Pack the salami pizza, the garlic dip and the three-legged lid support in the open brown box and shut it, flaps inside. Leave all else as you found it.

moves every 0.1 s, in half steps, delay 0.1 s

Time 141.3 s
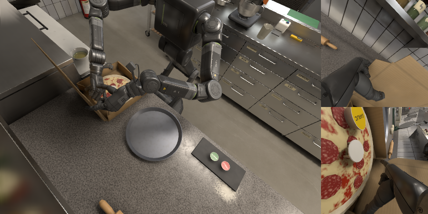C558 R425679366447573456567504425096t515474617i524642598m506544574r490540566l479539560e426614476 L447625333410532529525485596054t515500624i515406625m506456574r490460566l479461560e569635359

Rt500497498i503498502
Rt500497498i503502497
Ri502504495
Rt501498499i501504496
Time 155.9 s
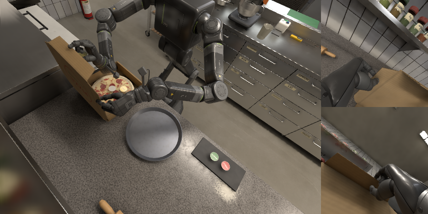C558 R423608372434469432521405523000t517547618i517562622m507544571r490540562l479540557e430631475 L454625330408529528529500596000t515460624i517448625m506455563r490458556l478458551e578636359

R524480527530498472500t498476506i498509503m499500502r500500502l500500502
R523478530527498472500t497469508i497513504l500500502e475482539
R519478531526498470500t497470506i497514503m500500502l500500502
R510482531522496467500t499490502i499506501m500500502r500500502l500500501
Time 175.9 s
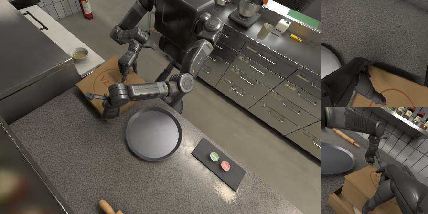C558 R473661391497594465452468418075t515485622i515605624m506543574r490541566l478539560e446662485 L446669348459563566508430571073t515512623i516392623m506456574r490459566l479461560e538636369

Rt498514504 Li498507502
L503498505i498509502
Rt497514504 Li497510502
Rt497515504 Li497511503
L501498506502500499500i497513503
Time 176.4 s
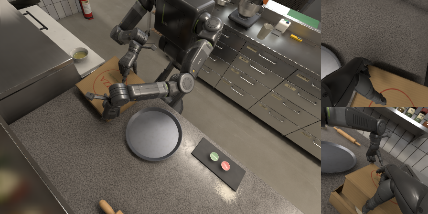C558 R473661391498594466452469418074t515486622i515605624m506543574r490541566l478539560e446662485 L446669348459563566508430571073t515512623i516393623m506456574r490459566l479461560e538636369

R493502497t498515504 Li497515504
R491506494502500499500t498515504 Li497516504
R491514494506500499500t498516504
R492518495508502497500t498516504 Li496516503
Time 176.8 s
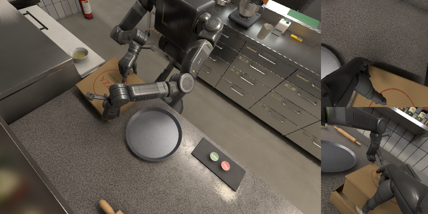C558 R473663391499595468452472417074t515485622i515605624m506543574r490541566l478539560e446662485 L446669348459563566508430571072t515512623i517394623m506456574r490459566l479461560e538636369

R492524495509502495500t498517504
R494526494510500494500t498518504 Li496515503
R494524494512500493500 L501496509
R494518494515500493500
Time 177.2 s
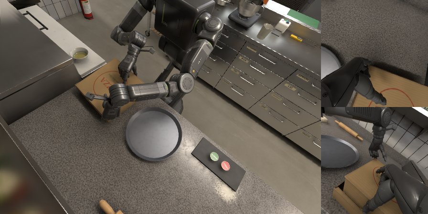C558 R473667391503597475451479415074t514486622i515605624m506543574r490541566l478539560e446663484 L446670348459563566508430571072t515512623i516394623m506456574r490459566l479461560e538636369

R493516493517500489500t499518505 Li495515503
R492516491522500486500
R490520492524502485500t500519504
R490522492525502487500t500517504i501498501
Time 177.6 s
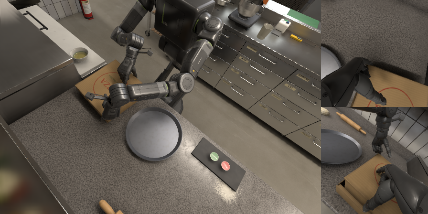C558 R473671391510599486450493414072t515488623i515607623m506543574r490541566l478539560e447662482 L446669348459563566508431572073t515512623i516392623m506456574r490459566l479461560e538636369

R491514494518500491500
Rt498514503
Rt499504501
R502500503t499499500
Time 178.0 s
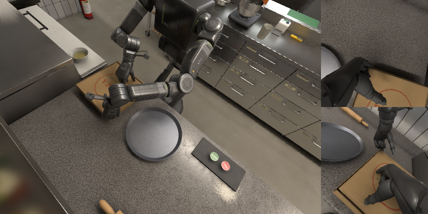C558 R472673390515599496450504414057t515502627i515604624m506543574r490541566l478539560e448660478 L446670348459563566508430571068t515512623i512402625m506456574r490459566l479461560e538636369

Rt499495499i500501500 Li500507501
Rt500493498i500502499
R502500503t500491498 L501494502i501507501
R503498505t500491498 L498490497i501506502
R504494507t501492498e493494497 L499484491i501506502
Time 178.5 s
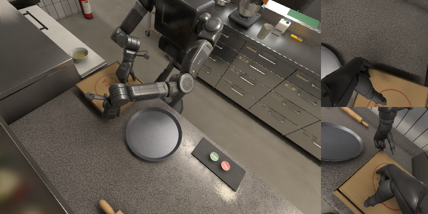C558 R472673390515599496450504414064t514494625i515604624m506543574r490541566l478539560e448660478 L446669348459563567508430571068t515513623i513404625m506456574r490459566l479461560e538636369

R504484507i501504499e487486494 L506478487i501504501
R501470506498500501500e478474495 L518472487i501500500
R499452510493500504500i500503499e468464498 L531464486i501490498
R496438517485500509500i499501500e455456507 L543454485i501487497
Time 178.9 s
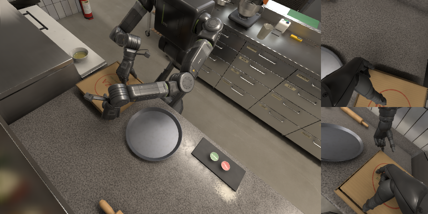C558 R472671391515599496450504414071t515488623i516605624m506543574r490541566l478539560e446658477 L447666346460562567508430571065t515513623i514408627m506456574r490459566l479461560e538634368

R494428525478500514500e456460516 L555448482
R492420529472500515500i500499500e463470520 L561440481i500495498
R489416532468500517500 L565436479
R489416532468500517500 L565438479
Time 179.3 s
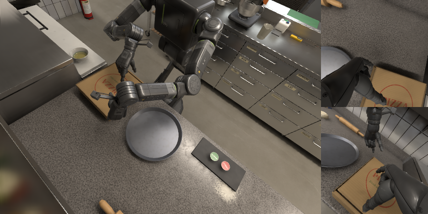C558 R471656395505598480450485415071t515488623i515605624m506543574r490541566l478539560e437650481 L458655342459563567508430571072t515513623i515395624m506456574r490459566l479461560e548632363

R488418531469500519500 L561440481i500499500
R491424527473500517500 L553446483
R491436524476500515500 L544456487
R494454518482500509500 L531468490
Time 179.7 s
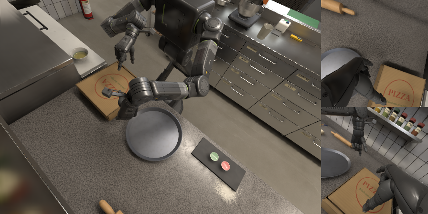C558 R468640399494592461453463420071t515488623i515605623m506543574r490541566l478539560e433647484 L469645338459563567508430571072t515512623i515394623m506456574r490459566l479461560e555629359

R496476512 L517482497
R499492506
hold
hold
